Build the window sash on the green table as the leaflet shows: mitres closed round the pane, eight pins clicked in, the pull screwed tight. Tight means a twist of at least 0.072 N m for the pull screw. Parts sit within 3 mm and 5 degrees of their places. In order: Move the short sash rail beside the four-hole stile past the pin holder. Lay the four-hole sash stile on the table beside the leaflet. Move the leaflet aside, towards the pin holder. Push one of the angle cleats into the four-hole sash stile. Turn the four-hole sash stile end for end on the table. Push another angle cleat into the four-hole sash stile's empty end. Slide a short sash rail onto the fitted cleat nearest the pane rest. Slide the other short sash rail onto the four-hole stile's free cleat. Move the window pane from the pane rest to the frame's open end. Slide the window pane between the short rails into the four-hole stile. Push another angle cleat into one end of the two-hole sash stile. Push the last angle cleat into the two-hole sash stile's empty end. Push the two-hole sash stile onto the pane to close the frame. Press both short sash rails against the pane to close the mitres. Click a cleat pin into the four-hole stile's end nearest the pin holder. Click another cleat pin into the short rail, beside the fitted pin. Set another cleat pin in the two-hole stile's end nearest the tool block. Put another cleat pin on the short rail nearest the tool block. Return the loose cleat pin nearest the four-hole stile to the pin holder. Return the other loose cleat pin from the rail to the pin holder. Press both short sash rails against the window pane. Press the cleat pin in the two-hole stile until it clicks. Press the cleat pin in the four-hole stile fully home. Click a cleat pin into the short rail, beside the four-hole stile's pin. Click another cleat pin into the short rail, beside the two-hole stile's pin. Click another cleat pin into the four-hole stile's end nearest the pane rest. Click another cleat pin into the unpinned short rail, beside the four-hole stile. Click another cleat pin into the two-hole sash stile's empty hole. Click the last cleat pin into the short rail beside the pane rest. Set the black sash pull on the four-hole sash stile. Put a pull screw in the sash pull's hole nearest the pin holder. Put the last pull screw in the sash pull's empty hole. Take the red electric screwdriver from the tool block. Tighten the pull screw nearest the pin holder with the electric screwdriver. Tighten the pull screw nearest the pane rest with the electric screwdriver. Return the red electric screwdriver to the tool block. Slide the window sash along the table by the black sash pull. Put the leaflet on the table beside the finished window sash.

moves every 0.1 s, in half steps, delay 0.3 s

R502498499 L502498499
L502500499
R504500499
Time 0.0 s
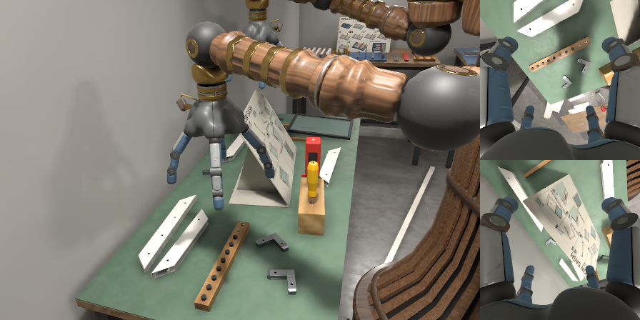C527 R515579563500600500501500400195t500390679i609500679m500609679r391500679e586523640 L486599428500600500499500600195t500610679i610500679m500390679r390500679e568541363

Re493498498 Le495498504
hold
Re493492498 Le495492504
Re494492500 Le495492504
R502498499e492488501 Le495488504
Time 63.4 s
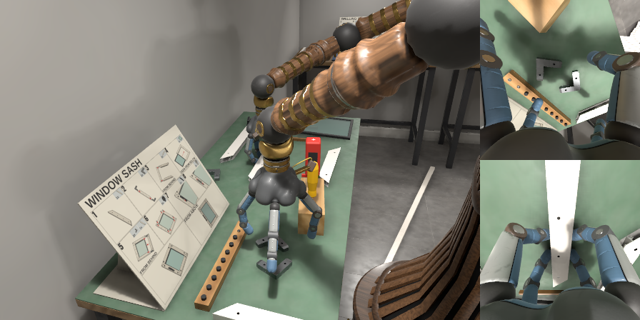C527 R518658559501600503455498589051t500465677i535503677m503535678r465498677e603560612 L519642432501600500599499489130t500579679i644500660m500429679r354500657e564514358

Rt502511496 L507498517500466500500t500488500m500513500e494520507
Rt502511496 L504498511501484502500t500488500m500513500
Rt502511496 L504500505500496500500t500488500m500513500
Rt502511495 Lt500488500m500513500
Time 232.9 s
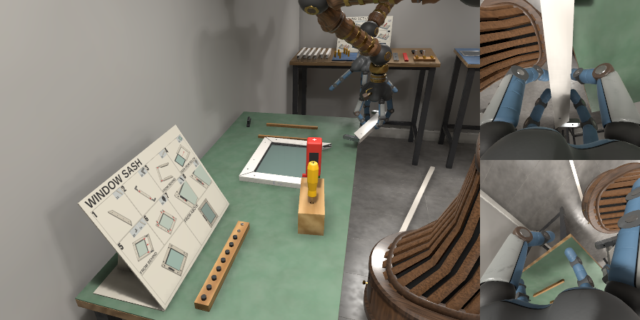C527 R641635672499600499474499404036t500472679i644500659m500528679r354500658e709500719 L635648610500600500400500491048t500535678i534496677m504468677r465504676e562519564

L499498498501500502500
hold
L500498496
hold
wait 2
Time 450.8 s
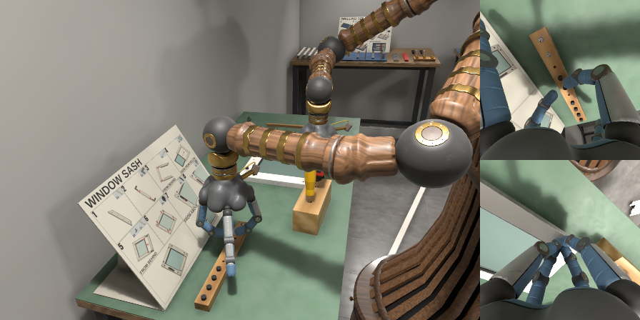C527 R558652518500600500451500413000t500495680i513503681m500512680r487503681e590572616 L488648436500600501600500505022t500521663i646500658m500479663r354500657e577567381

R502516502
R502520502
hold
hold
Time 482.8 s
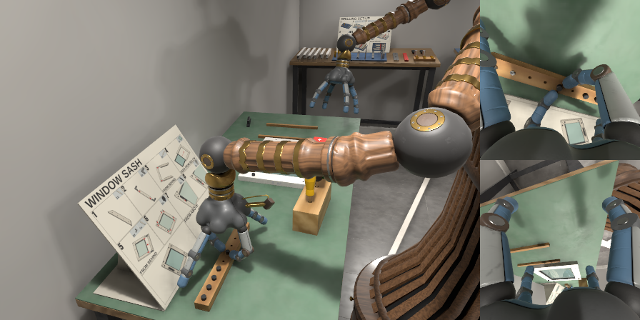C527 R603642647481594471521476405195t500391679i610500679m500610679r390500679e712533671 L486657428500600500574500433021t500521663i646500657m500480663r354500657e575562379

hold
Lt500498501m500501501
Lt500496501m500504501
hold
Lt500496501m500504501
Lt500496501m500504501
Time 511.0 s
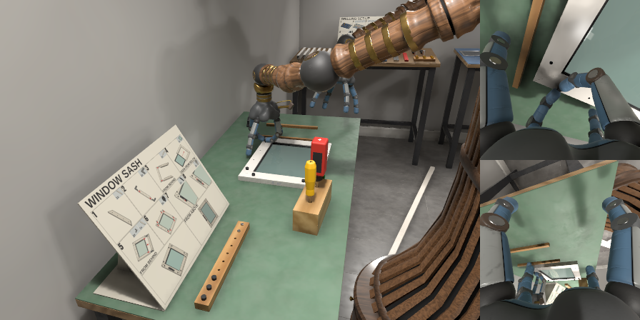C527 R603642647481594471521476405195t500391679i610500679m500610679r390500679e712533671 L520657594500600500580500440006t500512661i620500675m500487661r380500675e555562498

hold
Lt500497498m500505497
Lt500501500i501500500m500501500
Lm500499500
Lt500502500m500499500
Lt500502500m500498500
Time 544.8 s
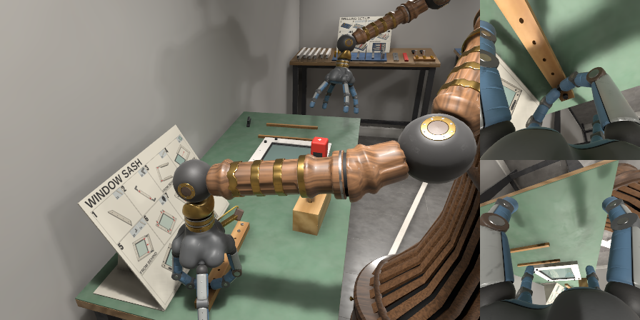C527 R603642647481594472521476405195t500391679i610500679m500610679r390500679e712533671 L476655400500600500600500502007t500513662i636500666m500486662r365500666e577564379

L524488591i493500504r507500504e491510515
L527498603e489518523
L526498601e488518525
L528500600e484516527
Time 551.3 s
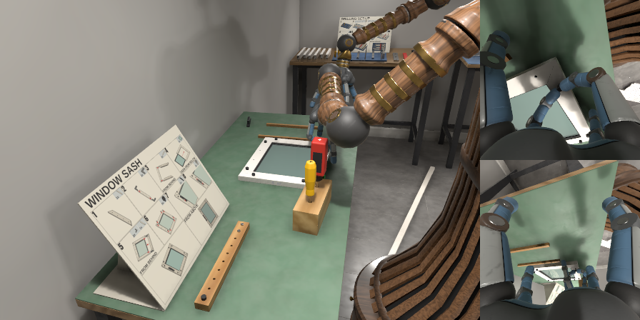C527 R603642647481594471521476405195t500391679i610500679m500610679r390500679e712533671 L578655572501600500600499502007t500513662i621500674m500487662r379500674e568592469

L502504498
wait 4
L502500498
L502498498
L502498496
hold
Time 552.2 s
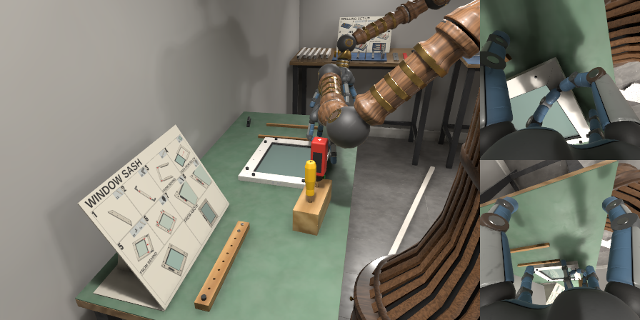C527 R603642647481594471521476405195t500391679i610500679m500610679r390500679e712533671 L578655573501600500600499502007t500513661i621500674m500487661r379500674e568592469

hold
hold
hold
L500500498
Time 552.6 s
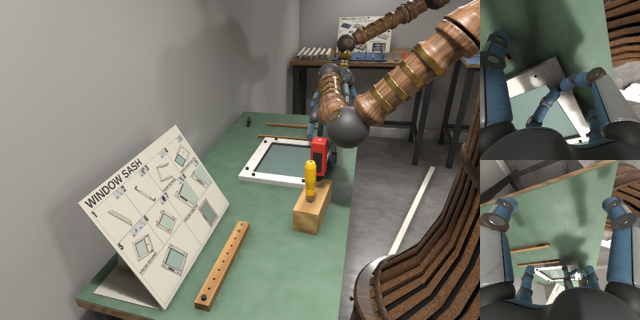C527 R603642647481594471521476405195t500391679i610500679m500610679r390500679e712533671 L578655572501600500600499502007t500513662i621500674m500486662r379500674e568592468

hold
hold
hold
L502496498
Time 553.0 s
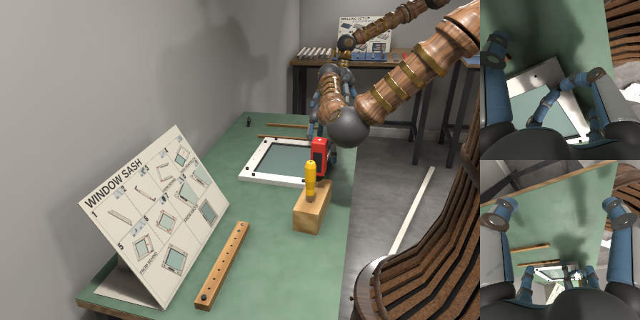C527 R603642647481594471521476405195t500391679i610500679m500610679r390500679e712533671 L578655572501600500600499502007t500513662i621500674m500486662r379500674e568592468

L502494498
L502494498
L502494498
hold
hold
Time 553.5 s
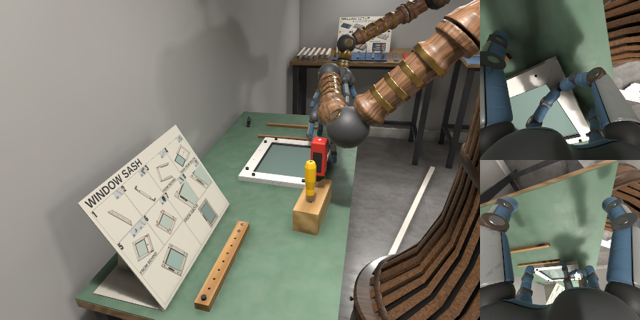C527 R603642647481594471521476405195t500391679i610500679m500610679r390500679e712533671 L578655572501600500600499502008t500513662i621500674m500486662r379500674e568592469

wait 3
L500500498
hold
L500502498
hold
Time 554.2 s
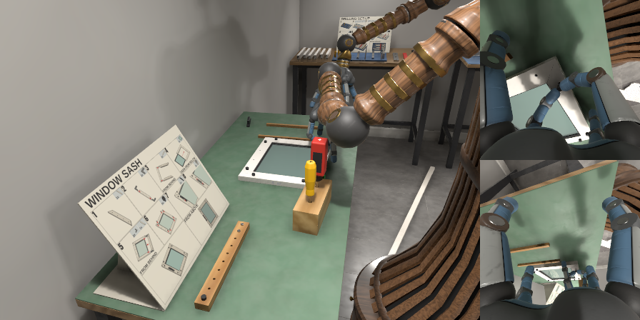C527 R603642647481594471521476405195t500391679i610500679m500610679r390500679e712533671 L578654572501600500600499502007t500513662i621500674m500486662r379500674e568592469

L502502498e494494504
L502502498
L500502498t500497498m501503499
L502502498
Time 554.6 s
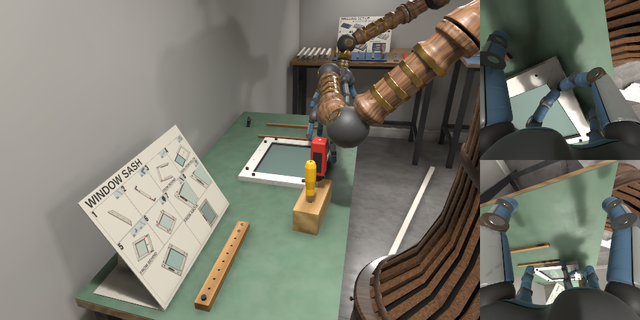C527 R603642647481594471521476405195t500391679i610500679m500610679r390500679e712533671 L578655572501600500600499502007t500513662i621500674m500486662r379500674e568592469

hold
L502502498
hold
hold
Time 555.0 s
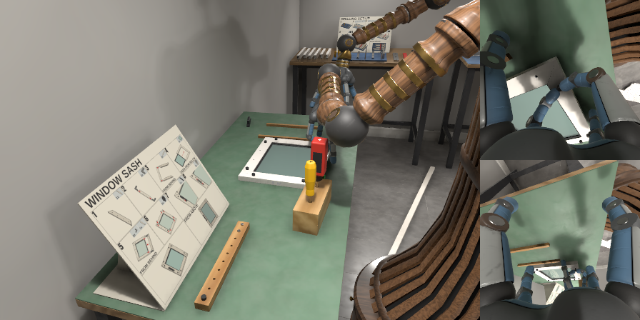C527 R603642647481594471521476405195t500391679i610500679m500610679r390500679e712533671 L578655573501600500600499502007t500513662i621500674m500486663r379500674e568592469

hold
L502502496t500496497m500507495
L502504496t500494495i499500501m500511492r501500501
L504506498i497500502r503500502
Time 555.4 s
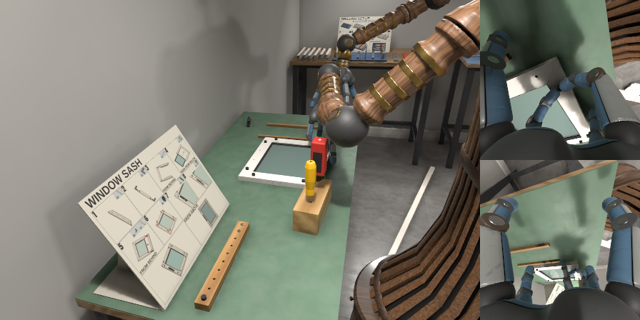C527 R603642647481594471521476405195t500391679i610500679m500610679r390500679e712533671 L578655573501600500600499502007t500513662i621500674m500486663r379500674e568592469

L502506498t500494496i496500502r504500502
L502508498i496500502m500510494
L502508498i497500501r503500501
hold
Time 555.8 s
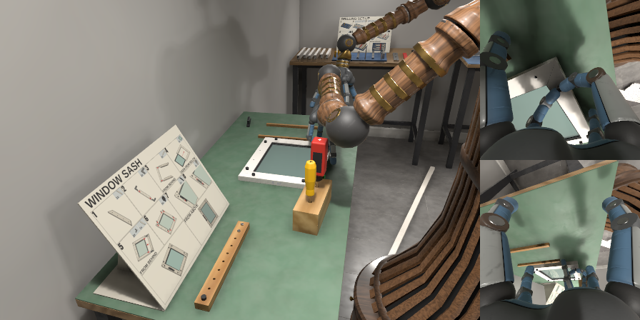C527 R603642647481594471521476405195t500391679i610500679m500610679r390500679e712533671 L578656572501600500600499502006t500512661i620500675m500487661r380500675e568592469

hold
Lt500497498m500505497
Lt500500501i501500500m500501500r499500500
Lt500501500m500499500
Lt500502500m500499500
Lt500503500m500498500
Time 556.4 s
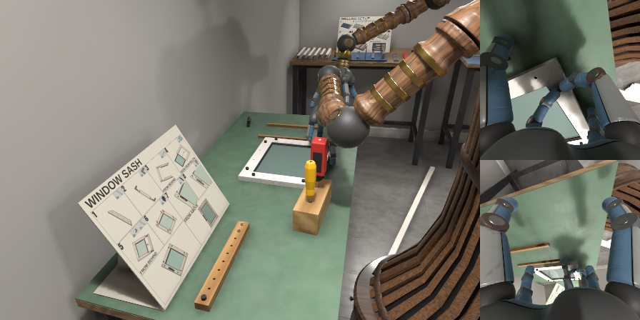C527 R603642647481594471521476405195t500391679i610500679m500610679r390500679e712533671 L578657573501600500600499502006t500512661i616500677m500487661r384500677e568592469

Lt500503500m500497500
Lt500503500m500497500
Li502500499r498500499
L502492496t500502501i515500492m500498501r485500492
L502482496i517500490r480500487
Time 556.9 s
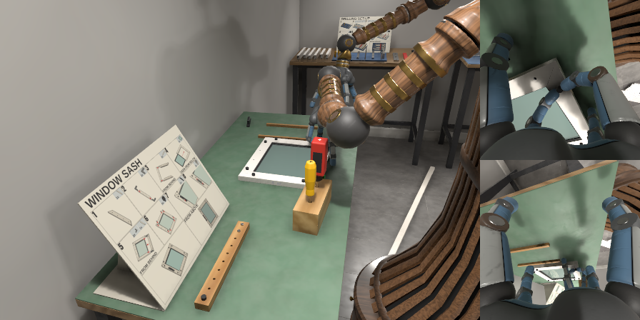C527 R603643647481594471521476405195t500391679i610500679m500610679r390500679e712533671 L578657573501600500600499502012t500516661i617500677m500484661r383500677e568592469

L500476498500500502500t500502501i516500490r480500486
L500474498t500501501i513500490m500499501r486500490
L500480498t500501501i512500491r491500493
L500490498i509500493r495500496
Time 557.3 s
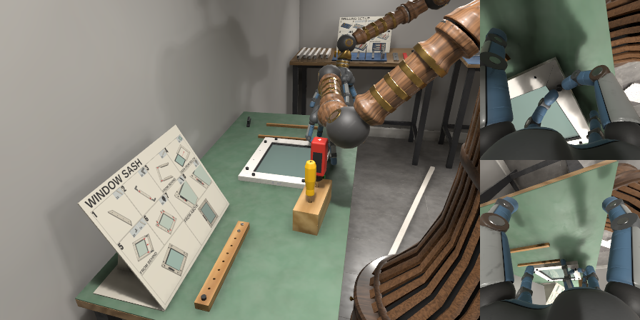C527 R603642647481594471521476405195t500391679i610500679m500610679r390500679e712533671 L578656572501600500600499502017t500518662i629500671m500482662r371500670e568592468

Lr498500498
Li502500498r495500496
hold
L494500498r497500497
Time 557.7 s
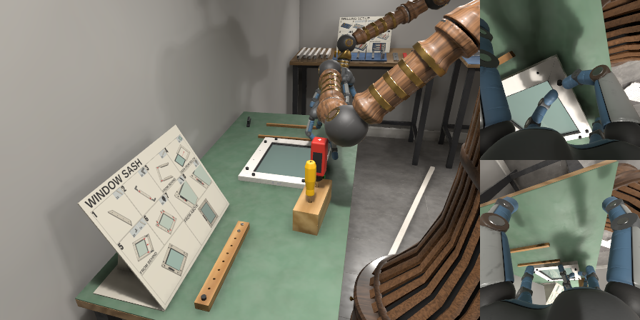C527 R603642647481594471521476405195t500391679i610500679m500610679r390500679e712533671 L578652572500600500600500502019t500520663i644500659m500481663r358500661e567591469

L480502499i503500497
L476506498
L484512497e492494502
L494516498
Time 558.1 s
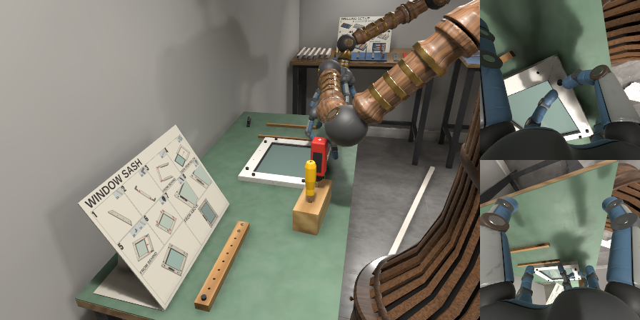C527 R603642647481594471521476405195t500391679i610500679m500610679r390500679e712533671 L577652572500600500600500502019t500520663i644500660m500481663r354500658e567591469

L500514498
L504514496
L504518496t500502503
L502520498t500504505
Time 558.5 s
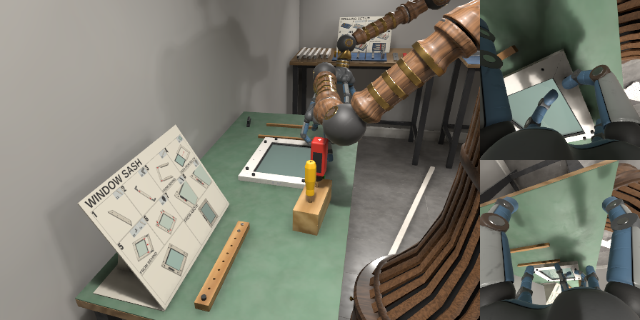C527 R603642647481594471521476405195t500391679i610500679m500610679r390500679e712533671 L573654573500600500600500502018t500519661i644500660m500481663r354500657e566590469

L502522498
L502518498t500505507
Lt500507508
L498510496t500508510
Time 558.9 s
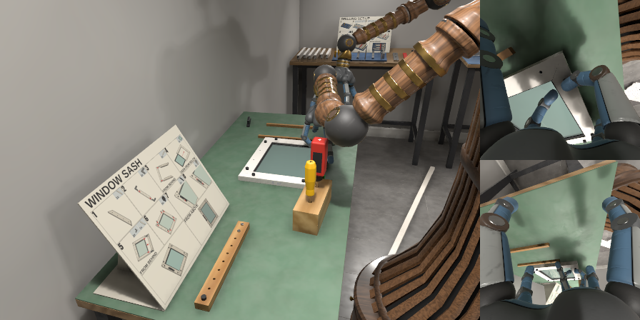C527 R603642647481594471521476405195t500391679i610500679m500610679r390500679e712533671 L574656573501600500600499501016t500517659i644500660m500481663r354500657e567591468

L496502496t500509511
L498492496t500510511
L504484498t500510509
L516482497t500508507
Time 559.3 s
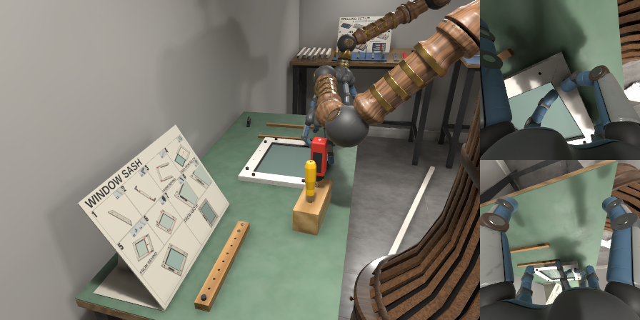C527 R603642647481594471521476405195t500391679i610500679m500610679r390500679e711533671 L574657573501600500600499501016t500516658i644500660m500481663r354500657e567591468

L528484496t500505503e501496508
L528490498t500497497e501496508
Lt500494494
hold
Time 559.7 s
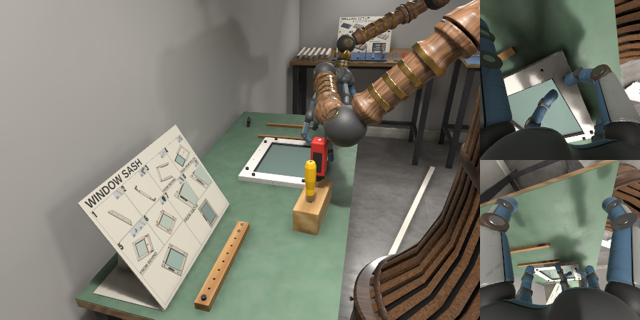C527 R603643647481594471521476405195t500391679i610500679m500610679r390500679e712533671 L575654572500600500600500502025t500526669i644500660m500481663r354500657e567591468

Lt500497497
hold
Lt500499499
hold
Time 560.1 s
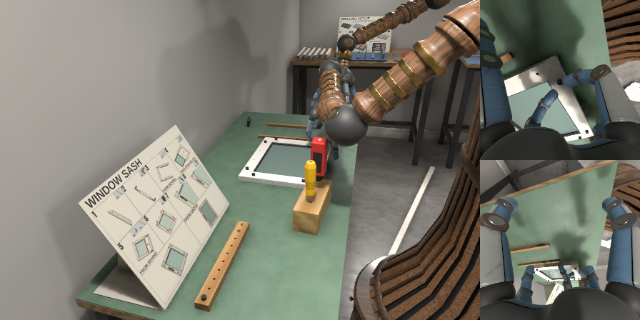C527 R603642647481594471521476405195t500391679i610500679m500610679r390500679e712533671 L578652573500600500600500502021t500521664i644500660m500481663r354500657e567591469

L502504498
L502514498
L502518498
L502518498
L502514498
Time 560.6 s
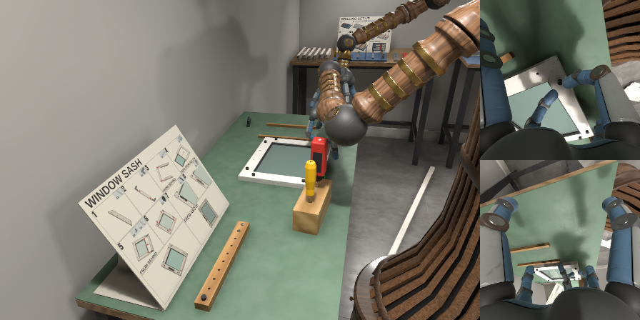C527 R603642647481594471521476405195t500391679i610500679m500610679r390500679e712533671 L578653573500600500600500502020t500520663i644500660m500481663r354500657e567591469

L502506496
hold
hold
hold
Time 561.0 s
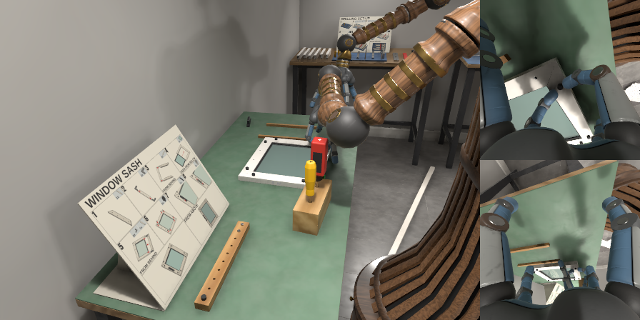C527 R603642647481594471521476405195t500391679i610500679m500610679r390500679e712533671 L578657573500600500600500502020t500520663i644500660m500481663r354500657e568592469

Lt500495500i502500498m500505500
hold
Lt500495500m500505500
Lt500495500m500505500
Lt500495500m500505500
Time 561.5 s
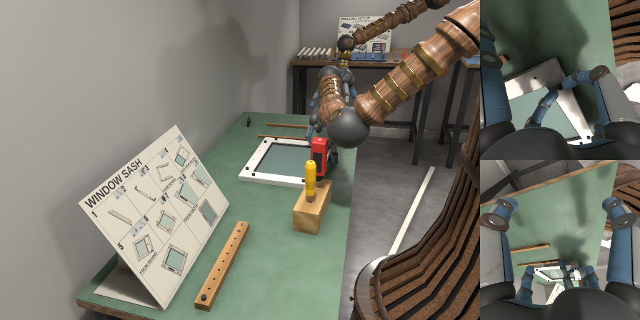C527 R603642647481594471521476405195t500391679i610500679m500610679r390500679e712533671 L578657572500600500600500502015t500517663i643500660m500483663r354500657e568592468

Lt500499499m500501499
Li501500499m500502497r503500503
Li500499500r506500505
L502498498i499500500m500502498r506500505
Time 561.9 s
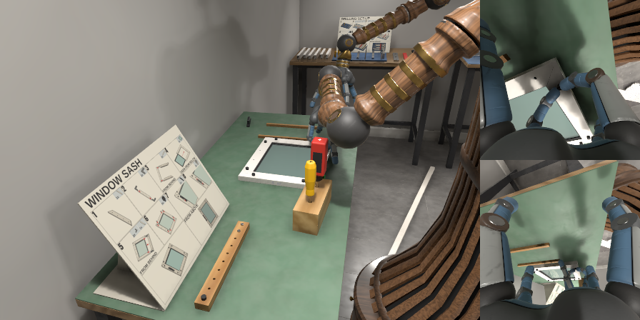C527 R603642647481594471521476405195t500391679i610500679m500610679r390500679e712533671 L578657572500600500600500502007t500513664i643500661m500487664r354500657e568592469

L502492498
L502486498i500500499r504500503
L502484498t500499499
L502478498
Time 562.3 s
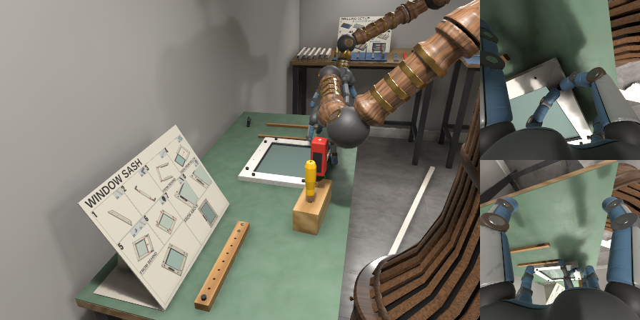C527 R603643647481594471521476405195t500391679i610500679m500610679r390500679e712533671 L578657572500600500600500502008t500514663i639500663m500487662r360500662e568592469

L500468498t500498500i510500491m500501501r492500493e486486507
L500470498t500496501m500503501
L502484498t500496501m500504501
Lt500496500m500504500
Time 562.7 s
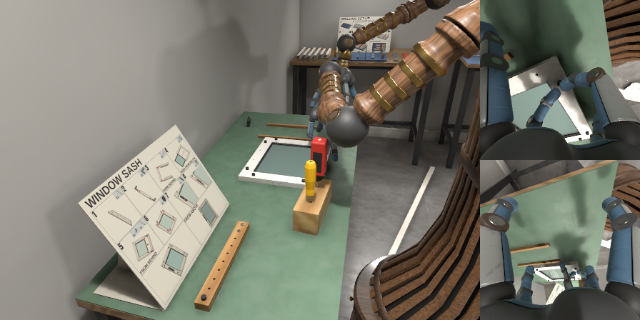C527 R603642647481594471521476405195t500391679i610500679m500610679r390500679e712533671 L578653572500600500600500502005t500513662i635500666m500488662r363500664e568592469

Lt500499499m500501499r499500500
Lt500498499i504500497m500502499r503500503
Li503500498m500502498r505500505
Li501500499r506500505
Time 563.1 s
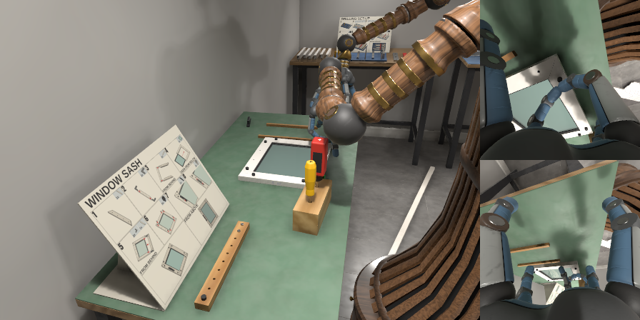C527 R603642647481594471521476405195t500391679i610500679m500610679r390500679e712533671 L578650573500600500600500502000t500509663i640500663m500491663r354500657e566590469

L498496494t500499499m500502499r505500504
L489486485t500503500i502500498m500498500r501500501
L474476470t500509500i505500496m500492500r496500496
L449478447t500512500i505500496m500488500r494500495
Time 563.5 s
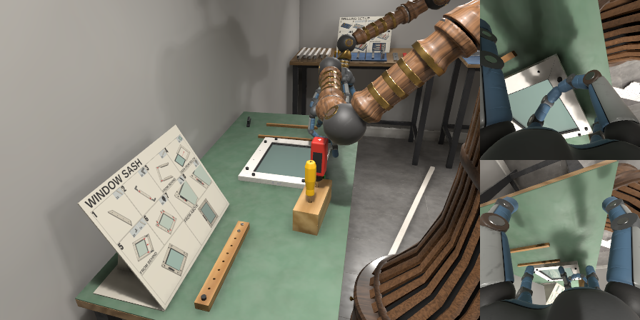C527 R603642647481594471521476405195t500391679i610500679m500610679r390500679e712533671 L578650572500600500600500502000t500508663i640500663m500491662r359500662e566590469

L429482430i505500496e480490435
L421484419i504500496e479484427
L417482415e483484425
L416482415i503500497r499500499e485482429
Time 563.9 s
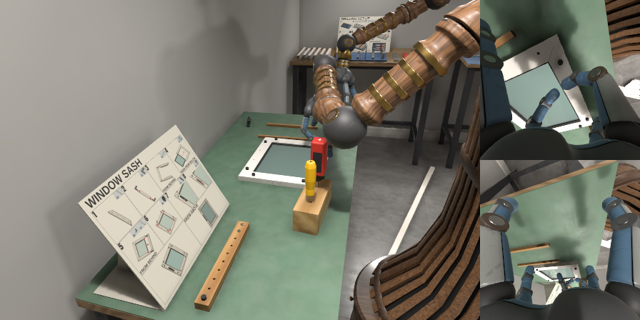C527 R603643647481594471521476405195t500391679i610500679m500610679r390500679e712533671 L570646564500600500600500501016t500518663i643500661m500483662r358500661e564590462

L417484417i505500496e488480431
L418484415e492478432
L420486411i503500497e494478432
L422488407r498500498e498480432
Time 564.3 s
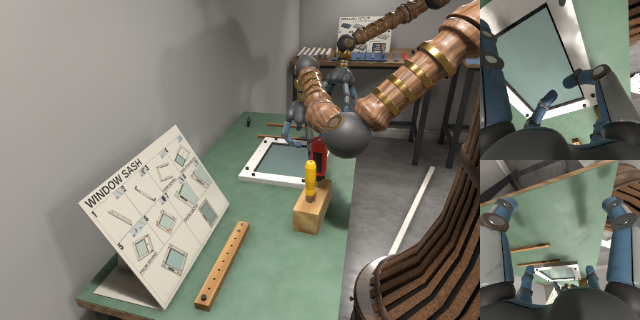C527 R603642647481594471521476405195t500391679i610500679m500610679r390500679e712533671 L551642546500600501600500501022t500521663i642500661m500479663r355500658e561587444

L426490404e502480434
L430492402e504480434
L436494400e508480433
L439496398e512480435
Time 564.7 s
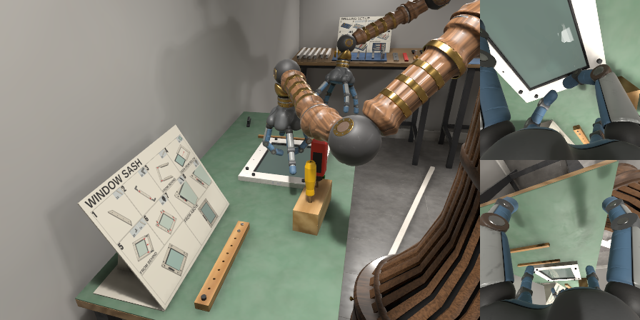C527 R603643647481594471521476405195t500391679i610500679m500610679r390500679e712533671 L533639526500600501600500501022t500521663i646500657m500479663r356500659e560583428

L439498396e516480439
L441500395e516480441
L441498393e515480445
L441498393e515480449
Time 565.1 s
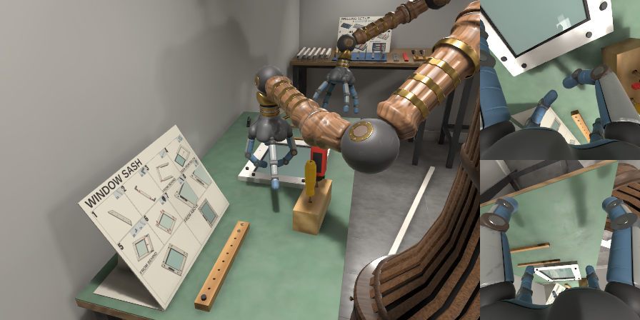C527 R603642647481594471521476405195t500391679i610500679m500610679r390500679e712533671 L518639504500600500600500501022t500521663i646500657m500479663r356500659e563578412

L441500395e513476455
L443500393e511476459
L445502393e512478461
L449504391e514480463
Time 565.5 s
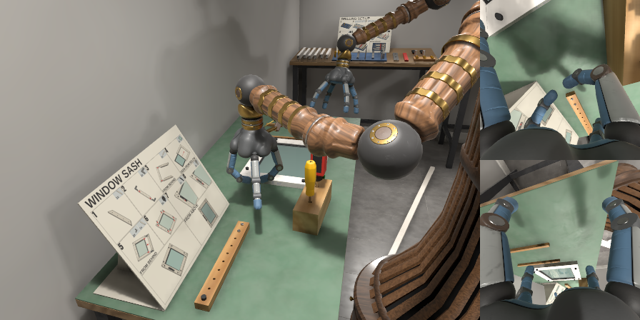C527 R603642647481594471521476405195t500391679i610500679m500610679r390500679e712533671 L504639481500600500600500501022t500521663i646500657m500479663r356500660e567574399

L453506389e516482465
L457508386e516484467
L463512386e514484471
L467514388e514486473
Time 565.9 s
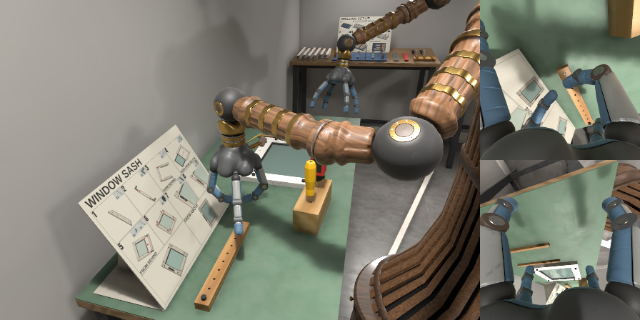C527 R603642647481594471521476405195t500391679i610500679m500610679r390500679e712533671 L492640457500600500600500501022t500521663i646500657m500479663r356500660e571569389

L471516386e515488477
L473518383e513488479
L473518383e507486484
L473518385e501486488
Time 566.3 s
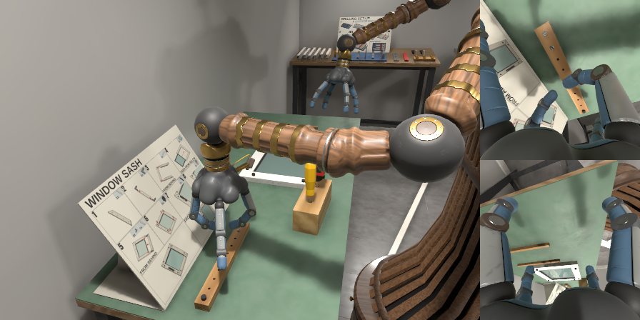C527 R603642647481594471521476405195t500391679i610500679m500610679r390500679e712533671 L484643432500600500600500501022t500521663i646500657m500479663r356500660e574566382

L473520389e496486494
L476526403e492492502
L481530425e489498509
L491534458
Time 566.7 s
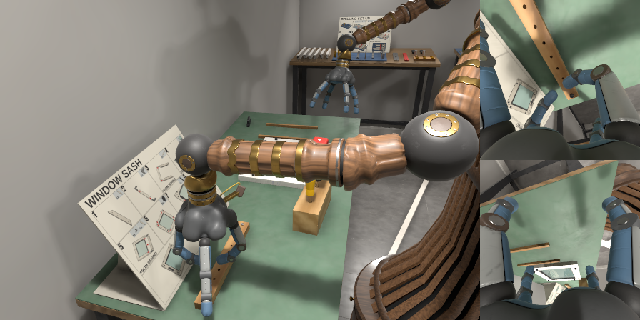C527 R603642647481594472521476405195t500391679i610500679m500610679r390500679e712533671 L477647406501600501600499501022t500521663i646500657m500479663r356500660e577563378

L499534486
L502528500
L502520504
hold
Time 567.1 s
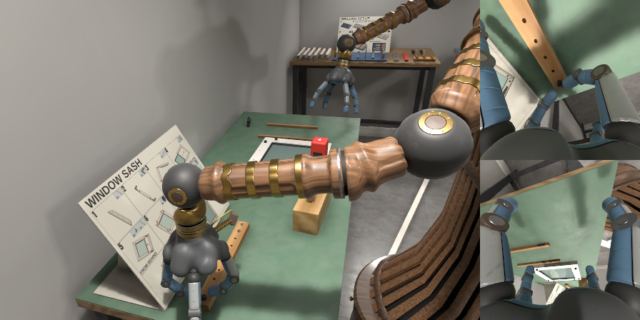C527 R603642647481594472521476405195t500391679i610500679m500610679r390500679e712533671 L474655392501600501600499502022t500521663i646500657m500479663r356500660e575562379

L504508502
Lr498500498
Li496500503m500501500r500500499
L502506502i494500505r501500501
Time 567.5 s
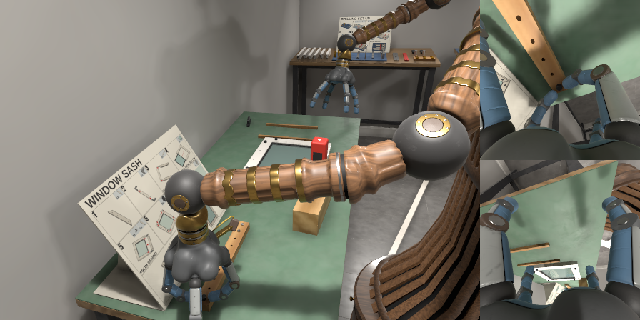C527 R603642647481594471521476405195t500391679i610500679m500610679r390500679e712533671 L474658392500600500600500502021t500520662i646500657m500479662r356500660e575564380

L502502504i494500505r501500501
L502500506i495500504
L504502504
L504506504i497500502r501500500
L504508502
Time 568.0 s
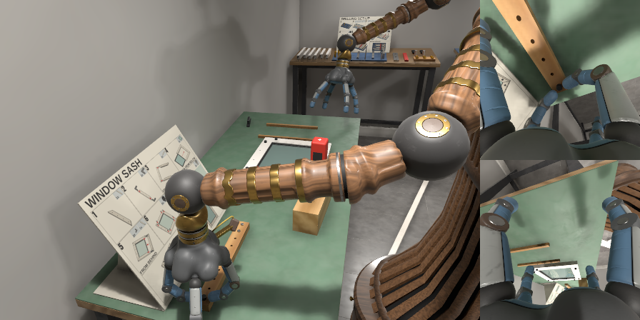C527 R603642647481594471521476405195t500391679i610500679m500610679r390500679e712533671 L474657392500600500600500502021t500520662i641500662m500480661r359500662e575564380

hold
Lt500500501r503500502
hold
Lt500499500i499500501m500502499r504500503
